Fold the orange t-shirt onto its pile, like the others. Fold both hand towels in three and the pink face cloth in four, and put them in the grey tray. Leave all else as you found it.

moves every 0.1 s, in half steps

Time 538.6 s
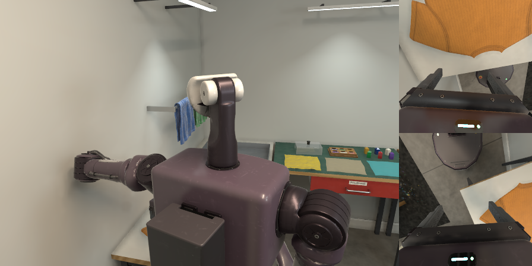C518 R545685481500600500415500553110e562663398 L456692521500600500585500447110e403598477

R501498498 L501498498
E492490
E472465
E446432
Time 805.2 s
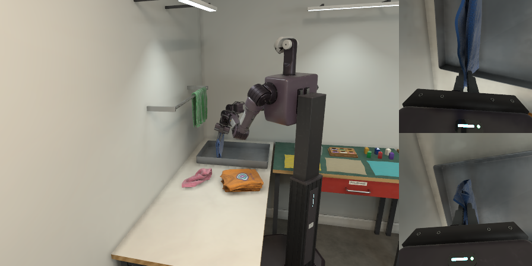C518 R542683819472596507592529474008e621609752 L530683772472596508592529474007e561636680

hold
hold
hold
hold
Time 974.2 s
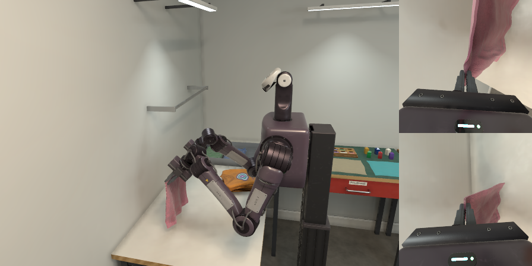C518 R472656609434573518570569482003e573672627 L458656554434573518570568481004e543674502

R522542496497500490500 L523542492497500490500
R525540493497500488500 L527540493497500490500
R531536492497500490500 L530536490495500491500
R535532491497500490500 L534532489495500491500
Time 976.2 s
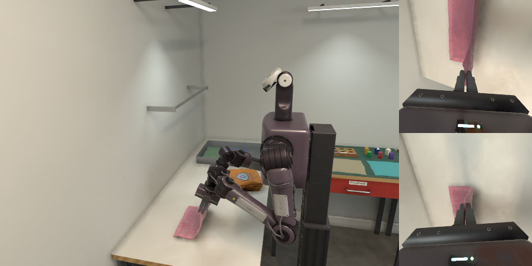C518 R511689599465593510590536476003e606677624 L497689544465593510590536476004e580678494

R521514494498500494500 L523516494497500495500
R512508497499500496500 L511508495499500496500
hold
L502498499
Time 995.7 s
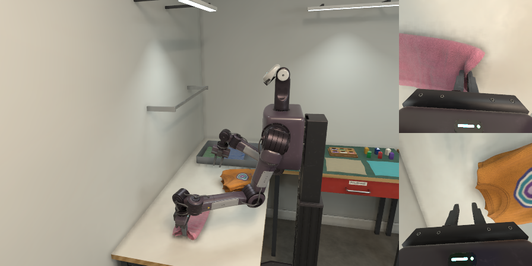C518 R522693680475597507593526476030e609679643 L475724551502599510475511404007e559675555

hold
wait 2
L505496505498500501500
L506486507494500502500
L507478512490500503500
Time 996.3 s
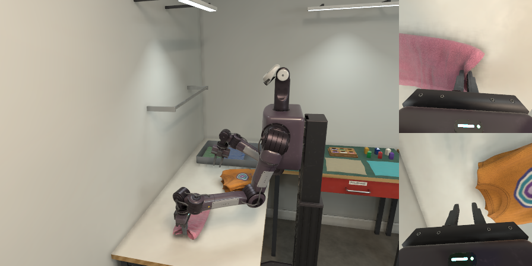C518 R521693680475597507593526476030e609679643 L476723552502600508475509404006e560675555

L508470516490500503500
L508464521490500501500
L508464523488500501500
L508466523490500503500
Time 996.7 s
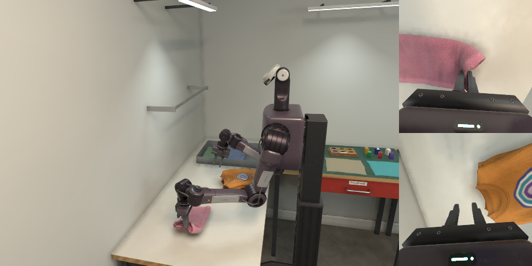C518 R522693681475597507593526475030e609679643 L477716556500600500475500403006e561676556

L508470523490500503500
L509470527490500503500
L509472527490500503500
L510474528492500502500
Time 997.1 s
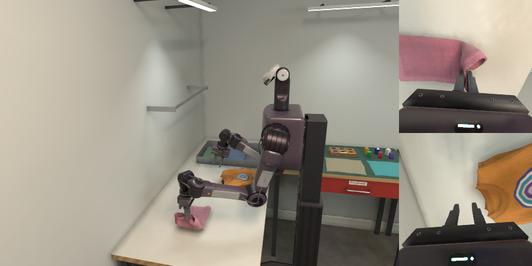C518 R522693681475597507593526475030e609679643 L479709562498600493475493404006e562676557

L508476531492500502500
L509478533490502503500
L511480532490500503500e498504478
L511484534492500502500e496506462
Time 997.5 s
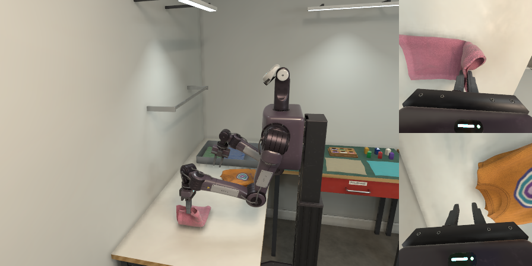C518 R522693681475597507593526475030e609679643 L480704569496599486475486404006e562676555

L513486534492500502500e490504455
L513490534492500502500e484502455
R502500499 L512494536492500502500e478498456
L512500536492500502500e475496469
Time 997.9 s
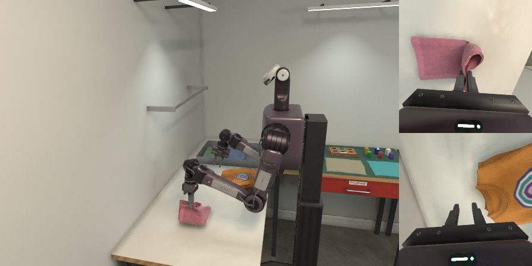C518 R522693681475597507593526476030e609679643 L483702578495598480475479405006e559676546

L512506536492500502500e476494481
L511510534492500502500
L511514534492500502500
L513516532492500502500
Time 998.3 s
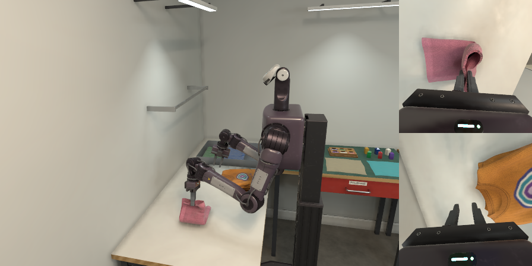C518 R522693681475597507593526475030e609679643 L485705585494596474475473407006e555675543

L511516532493500504500
L510520530493500504500
L510520528492500502500
L512522528492500502500
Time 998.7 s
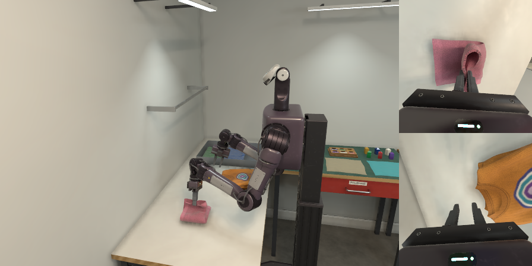C518 R522693681475597507593526475030e609679643 L487709592492594468476467409006e552674545

L509526527492500502500
L509528525492500502500
L508528523492500502500
L507522519494500502500
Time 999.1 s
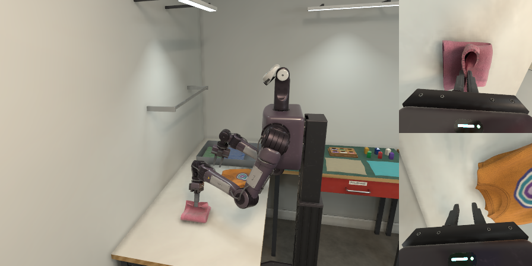C518 R522693681475597507593526475030e609679643 L489716598490592462476461411006e549673548

L507516511
L503506505499500502500
L502502499
hold
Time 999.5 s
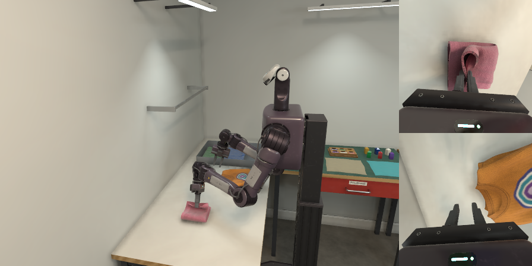C518 R522693681475597507593526475030e609679643 L489718600490591461477459412006e548672549

hold
hold
L503502503500502500500
L503506505502502499503
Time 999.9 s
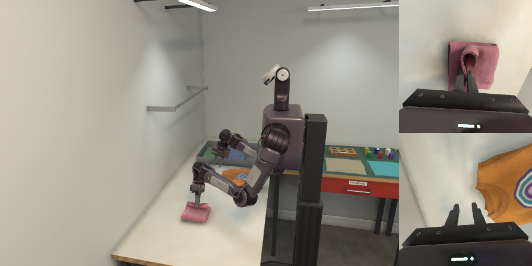C518 R522693681475597507593526475030e609679643 L489719601489592461476460412006e548672549

L503504505504500499500
L503502503506500498509
L503498505508500498500
L503498505508500498517
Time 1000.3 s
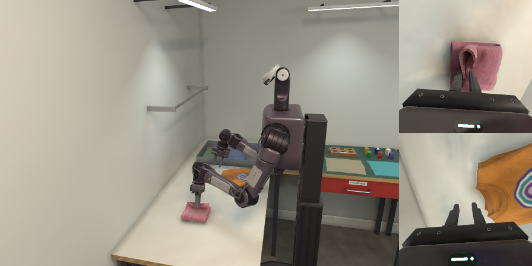C518 R522693681475597507593526475030e609679643 L490719602491594466476465410022e550673549

L503500505508500498500
L505500509510500497500
L506500515515500496500
L507500519519500495503
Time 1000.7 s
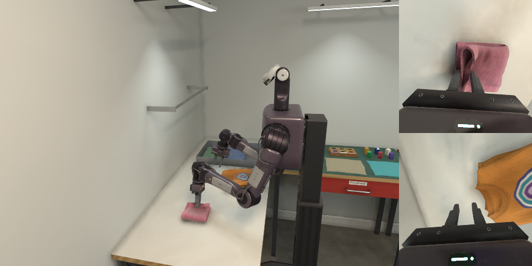C518 R522693681475597507593526475030e609679643 L491720605494597475475474407026e553674550

L509500525521500494500
L510500530523500494500
L511500532517500495500
L511500532512500499500
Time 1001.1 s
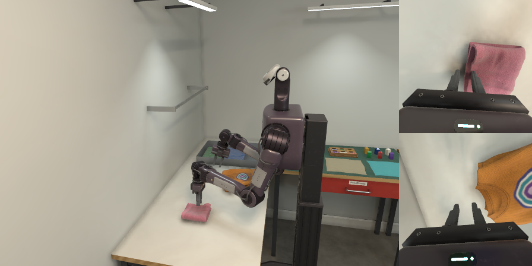C518 R522693681475597507593526475030e609679643 L492720612497599489474489404026e558675554

L510498530508496500500
L509494527508492498503
L508484521508488498500
L507474511506482498504
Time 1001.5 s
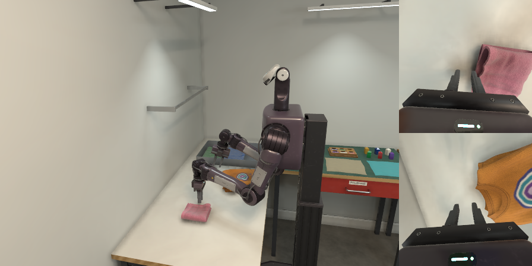C518 R522693681475597507593526475030e609679643 L494718617499600495481495402026e559675558

L505468505504480499500
L504468501504480501506
L505474497504478501500
L506482490506476500500
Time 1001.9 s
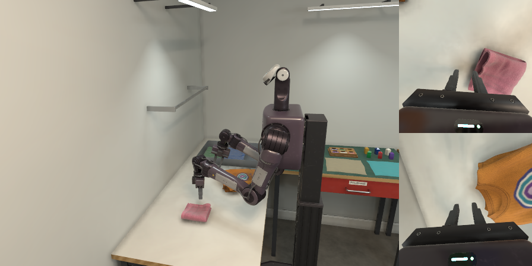C518 R522693681475597507593526475030e609679643 L495711618500600498498498400032e561675559

L507484486506476500500
L507486481506474500505
L509484479504474501500
L510484477504476501500
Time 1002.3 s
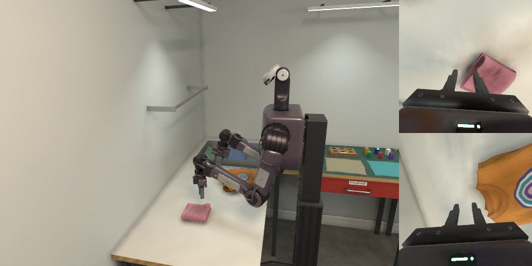C518 R522693681475597507593526475030e609679643 L496709614499600502515502401037e564676557

L512484474506478500500e513506480
L511486472506478500503e515506477
L508488475504482501500e512504484
L506492482502486501500e508502492
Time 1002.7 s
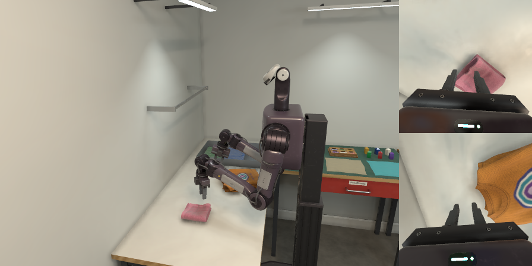C518 R522693681475597507593526475030e609679643 L498706609498600507531507405040e568677552

L504496491
hold
hold
L504500493500494500500
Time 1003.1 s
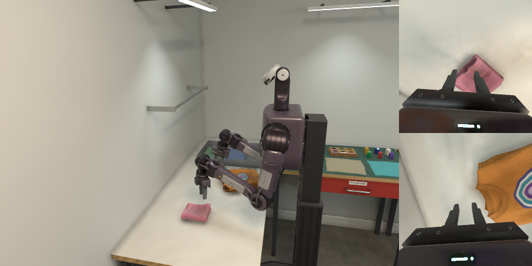C518 R522693681475597507593526475030e609679643 L498705608497600507534507406040e569678552

L509500485502486501503
L513500478502478501500
L514500474505472503500
L514500474505470503500
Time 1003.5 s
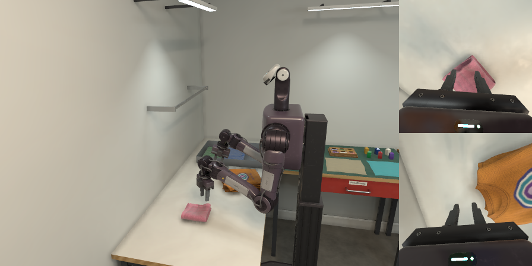C518 R522693681475597507593526476030e609679643 L501706603494599509551511415043e572679547

L512502474503468503500
L510504477503468503500
L510504477505470503503
L508502477505470503500
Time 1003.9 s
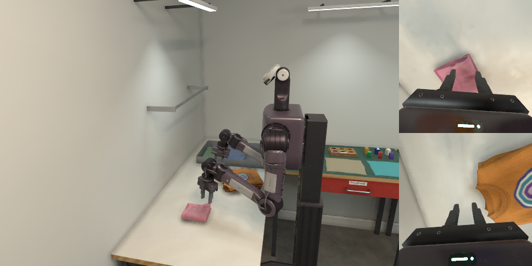C518 R522693681475597507593526475030e609679643 L503706598490599510569514429046e576679541

L507504480503468503500
L505504480503470503500
L505506478503470503500
L503508481501468504500
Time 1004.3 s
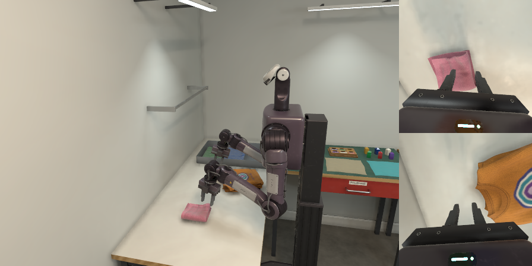C518 R522693681475597507593526475030e609679643 L503707594486598510582517446046e579679534

L503510481501468504503
L501510481503470505500
L502510485503472505504
L501508487501476504500
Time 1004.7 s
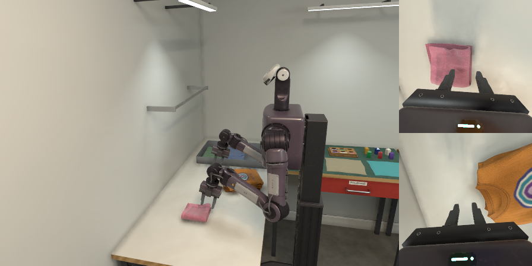C518 R522693681475597507593526476030e609679643 L504710590480598507593522469050e579678528

L502506491501482502500
L501504496
L501500498500498500500
hold
hold
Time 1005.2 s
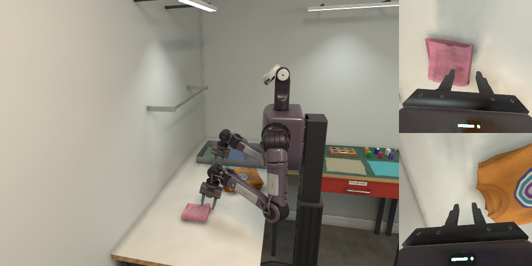C518 R522693681475597507593526475030e609679643 L504711589479598506594522475050e578677526

L498504501
L494510502501500502497
L492516502
L492522502
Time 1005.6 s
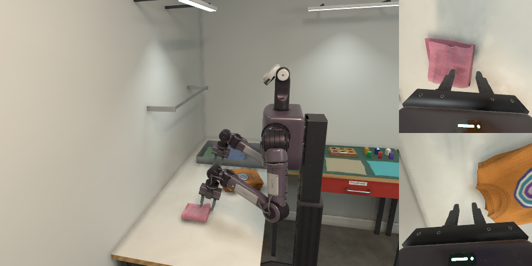C518 R522693681475597507593526475030e609679643 L502713589478597506594523475050e579678527

L492524502
L496524501
L500526500
L502526499
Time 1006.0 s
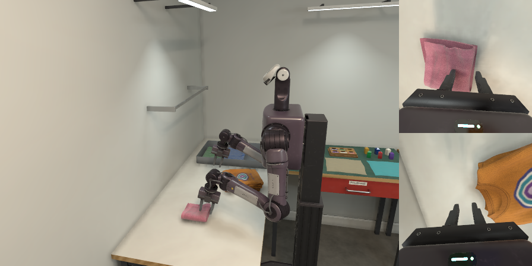C518 R522693681475597507593526475030e609679643 L501719590478597506594523475047e580678529

L502520499
L500514500
hold
hold
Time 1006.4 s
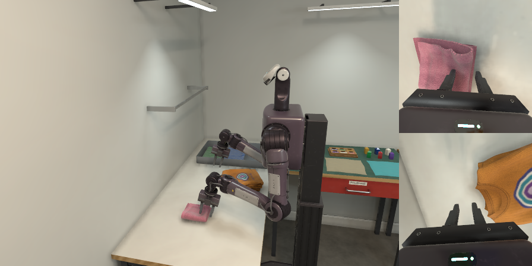C518 R522693681475597507593526475030e609679643 L501723590478597506594523475047e582678530

hold
L502500499
hold
L502502499
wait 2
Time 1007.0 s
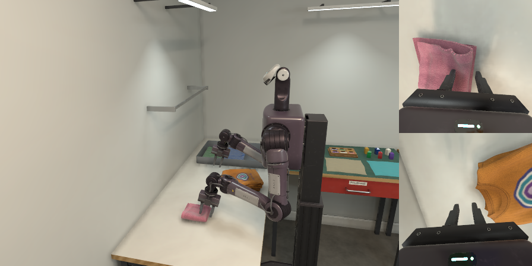C518 R522693681475597507593526475030e609679643 L501723590478597506594523475047e582678530

L502502499
hold
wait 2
L502502499
hold
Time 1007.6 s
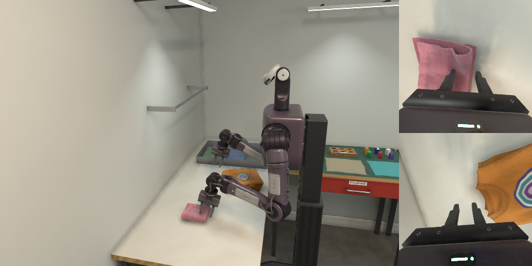C518 R522693681475597507593526475030e609679643 L501723590478597506594523475047e582678530

L500502500500500500493
L498500501
L496500501500500500487
L496502501
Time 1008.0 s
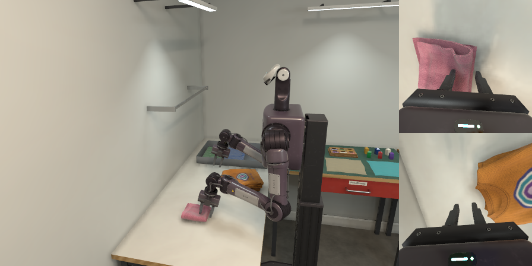C518 R522693681475597507593526475030e609679643 L500723590478597506594523475047e581678530

L496502501500500500482
L498500501
L500502500499500498493
L498504501
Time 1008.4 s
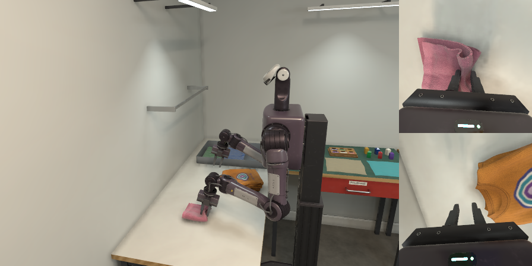C518 R522693681475597507593526475030e609679643 L499723590478597506594523475023e581678531

L498504501499500498494
L498504501
L498506501500500500493
L498504501
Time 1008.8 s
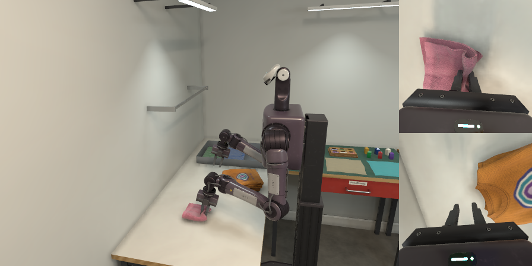C518 R522693681475597507593526475030e609679643 L498723591478597506594523475014e580678531

L498504499499500498493
L496504499
L496506501500500500494
L496506501498500501494
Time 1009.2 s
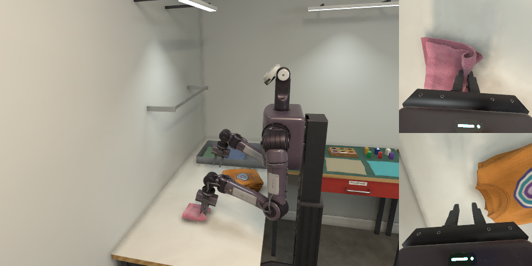C518 R522693681475597507593526475030e609679643 L497723591478597506594523475011e580678532

L498504499498500501495
L499504498500500500495
L502506499500500500495
L502504499
